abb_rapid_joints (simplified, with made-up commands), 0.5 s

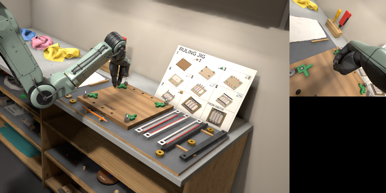R joints 16 18 109 26 -95 -33, 627 -43 863, 3 3 -100, 89 46 4, 1, tips 19 44 148, 30 63 150, 8 64 149, -13 51 67. Torso joints 577. Base. Camera -309 -936 1406, 72 55 -42, 64 -76 12
MoveAbsJ [15.7,17.6,108.8,26.3,-95.2,-33.1], v10, fine, tool0;
g_MoveTo 0.5;
Set_thumb [19.5,43.9,147.9];
Set_index [30.4,63.0,149.8];
Set_middle [7.9,64.1,149.2];
Set_ring [-13.3,51.0,67.5];
Set_torso [577.3];
Set_base [0.0,0.0,0.0];

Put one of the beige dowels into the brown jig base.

MoveAbsJ [20.3,30.4,83.8,22.8,-81.3,-33.5], v300, fine, tool0;
g_MoveTo 0.0;
Set_thumb [20.4,51.1,145.5];
Set_index [29.6,58.4,148.2];
Set_middle [7.7,60.7,147.4];
